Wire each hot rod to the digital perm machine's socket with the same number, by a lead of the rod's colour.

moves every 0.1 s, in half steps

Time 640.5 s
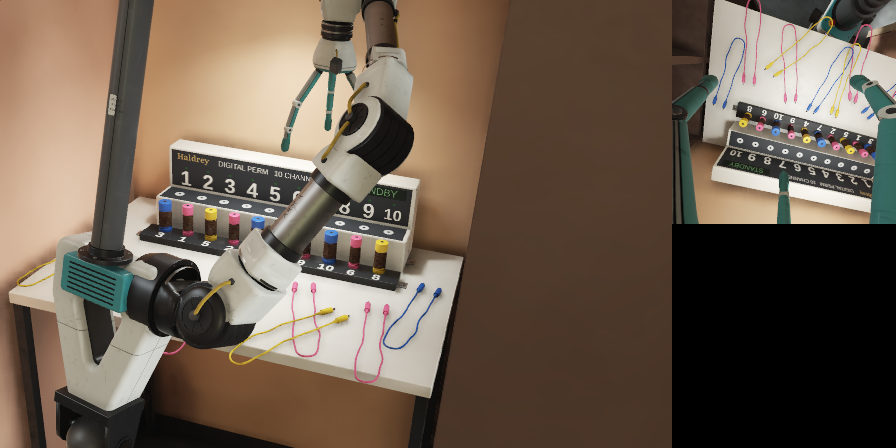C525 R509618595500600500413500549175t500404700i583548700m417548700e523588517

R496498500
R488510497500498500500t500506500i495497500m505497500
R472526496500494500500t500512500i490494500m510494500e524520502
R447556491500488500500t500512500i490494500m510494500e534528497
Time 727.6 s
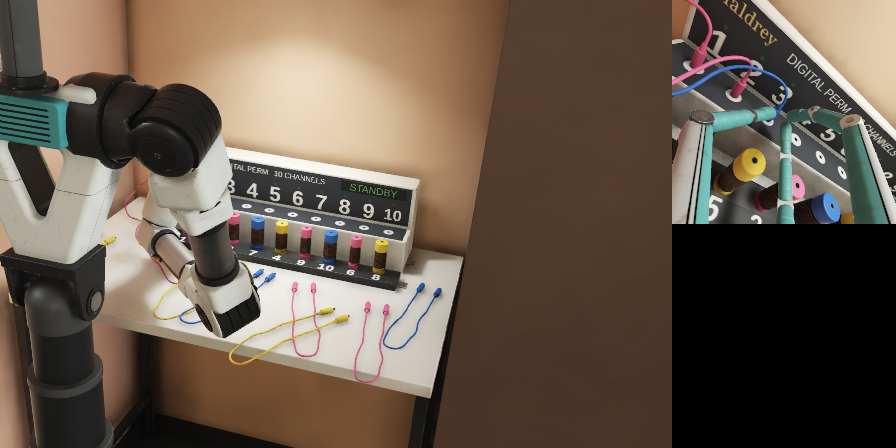C525 R445682670530527592595482474015t500481697i510506698m491507699e467674528

R465464375485492493500i508504502m491503501e517520421
R468474359469482487500t500499501e537514423
R476492353447466481500t500501501i503501501e566500437
R484512354432452476500m499500500e584488457
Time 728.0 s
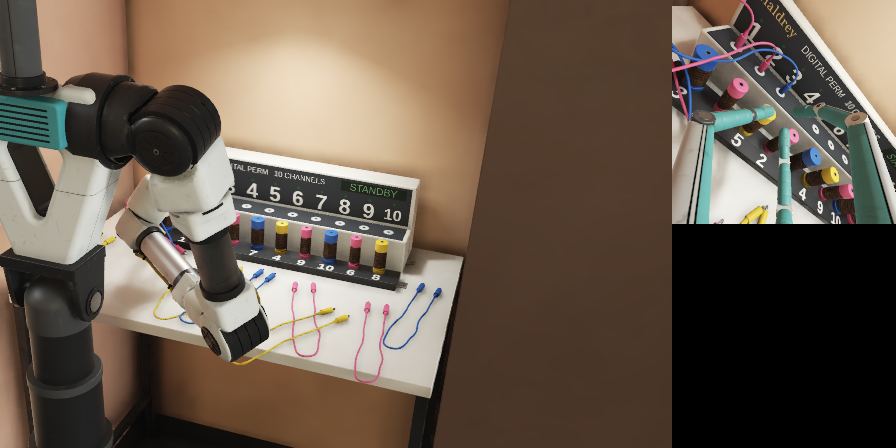C525 R440679647521543588596472491026t500480699i516510699m484510699e472677515

R488520360428442476500e596476480
R487526374429440480500e590470502
R488528407429450486500e559470537
R487530445424464491500e517472582
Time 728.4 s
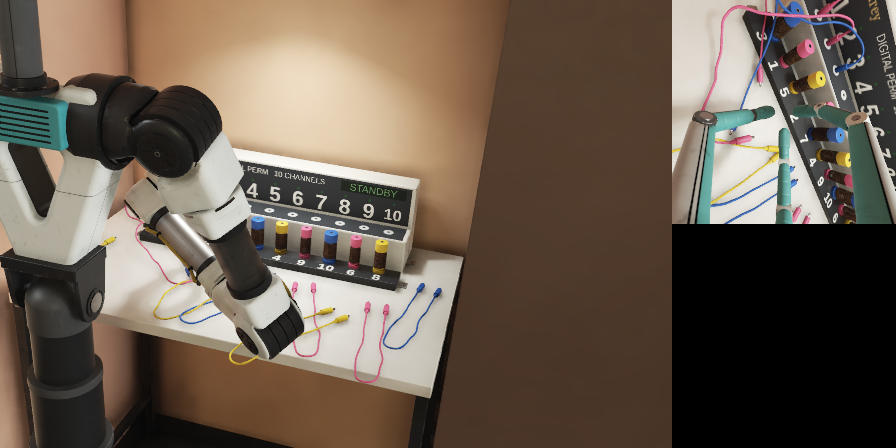C525 R438686626503574568588467533027t500480699i517510700m483510699e487673513

R485534485410486496500e457472645
R479536512396502497500e426456686
R478530524402512498500e469418700
R482524523416514495500e517386680
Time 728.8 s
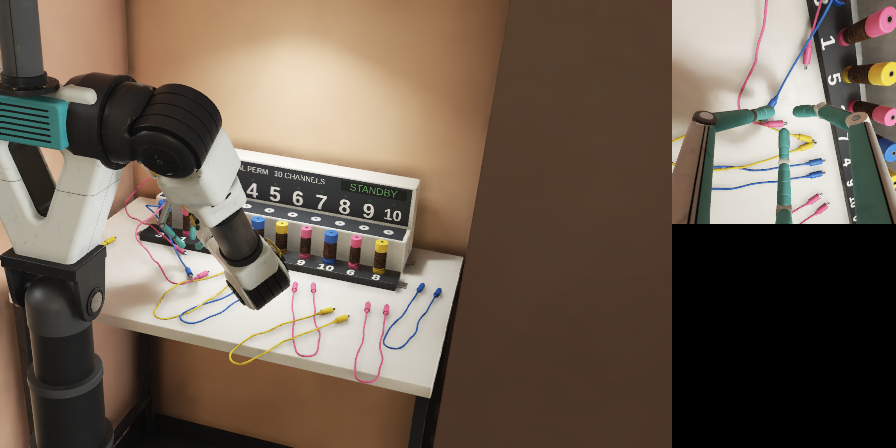C525 R434694625503598520588488546027t500480699i517510700m483510699e479666540

R492522517430514494500e539376650
R499526516436514495500e520386622
R497540516446512497500e494410596
R493552515456510498500e478436570
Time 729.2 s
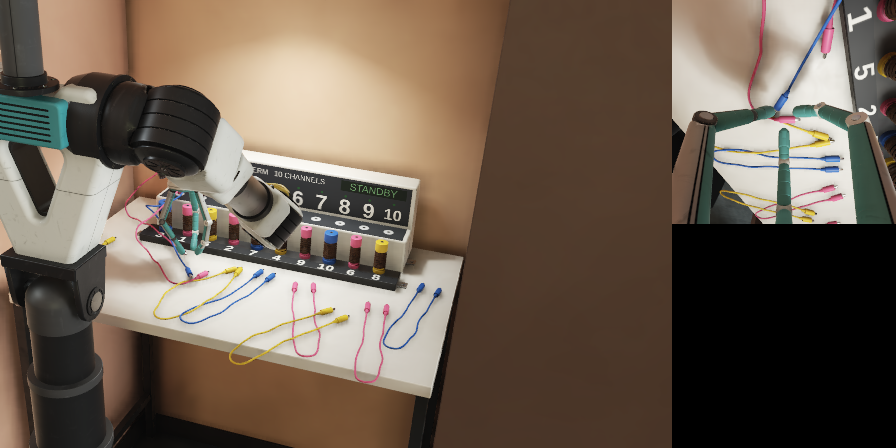C525 R434700626507598483591500542027t500480699i517510700m483510699e483647563

R493552509474506500500e482462543
R496540504e494478522
R498522500
hold
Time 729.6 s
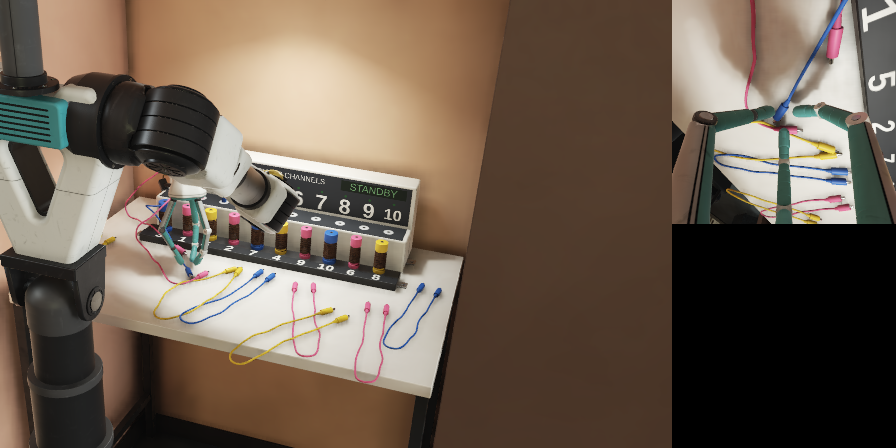C525 R434707626507596475592504540027t500480699i517510700m483510699e481642568

R498502498
hold
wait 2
R499506494e504498500
R499516490e510496499
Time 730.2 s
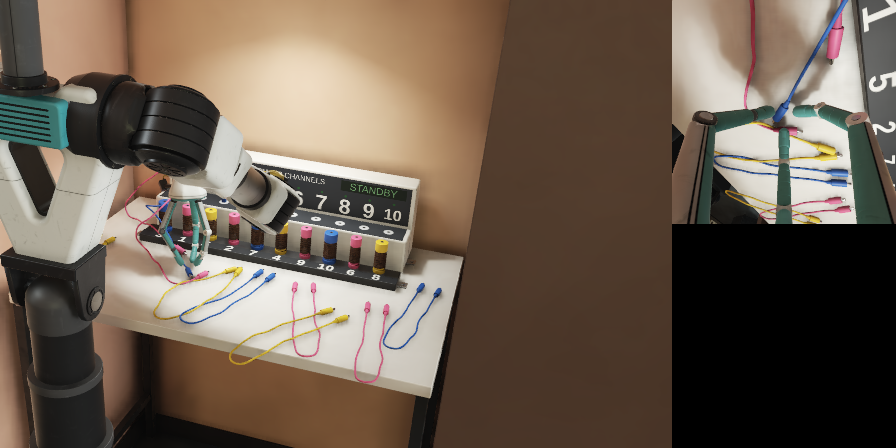C525 R434707626507597475592504540027t500480699i517510700m483510699e481642568

R499532490e514492501
R499542492500502500500e512488505
R498542496e509486507
R498534496t500503500i499499501m502499500e507488507
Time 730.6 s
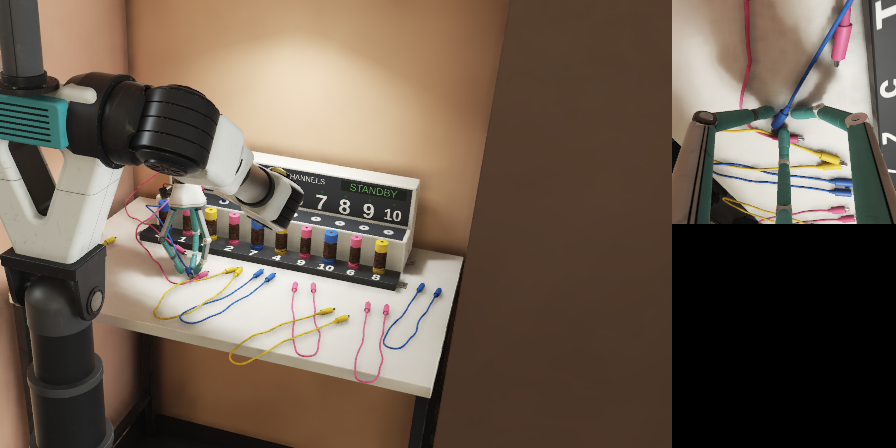C525 R434712625507597476592504539023t500480699i512508697m483510699e483640569

R501530494t500505500i501500503m504498500e504496504
R501528494
Ri503499503m504497500
Rt500503501i503499503m504497500
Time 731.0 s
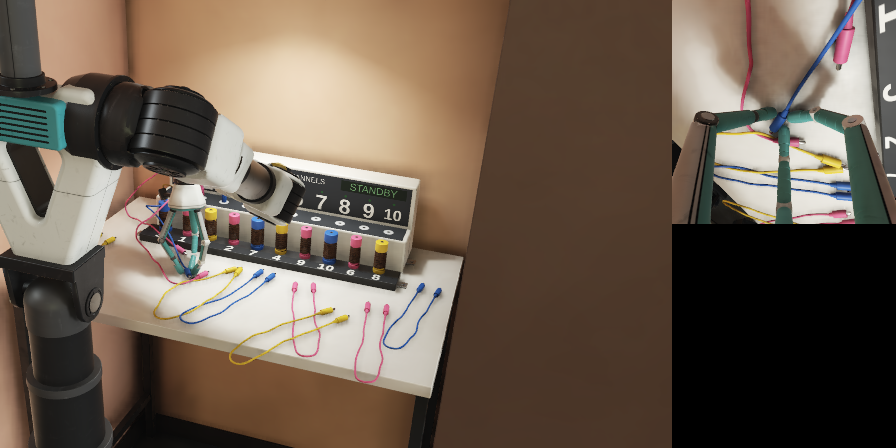C525 R433713625506597476592505540016t500483699i507507696m487508699e484638570

Ri503499503m504497500
Rt500498501i502499503m504498500
Rm500500499
Rt500504499i500498501m506496497
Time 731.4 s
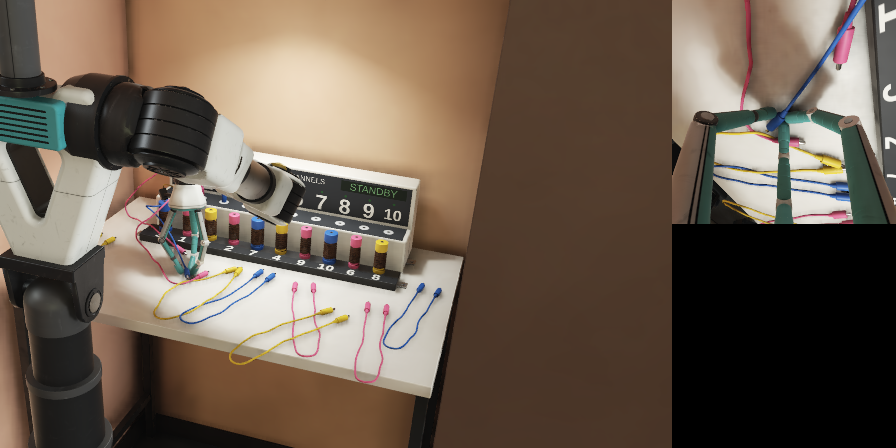C525 R433713625505597475592505540011t500482698i505505697m491505699e484638570

Rt500516495i488492495m520489491
Rt500526491i476485487m531482484
Rt500529489i473482484m533481481
hold
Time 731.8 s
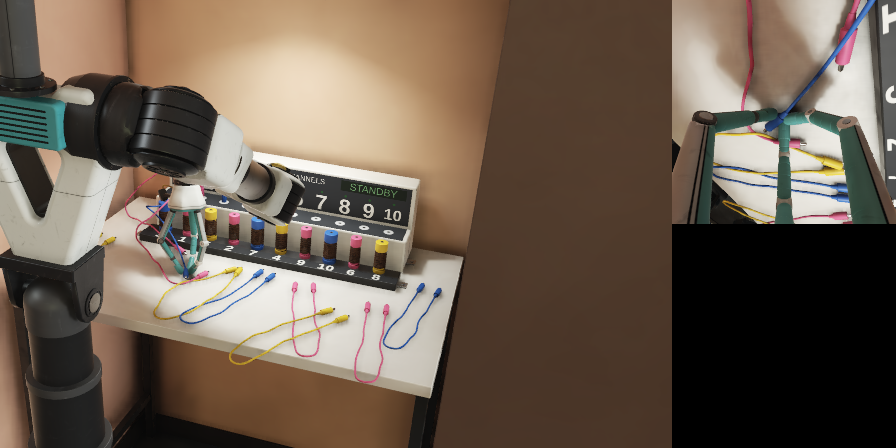C525 R433713625505597475592505540005t500484697i503504696m495503697e484638570

hold
Ri474483485
hold
R506522497
R506514497
R506504497
R506486497e514484505
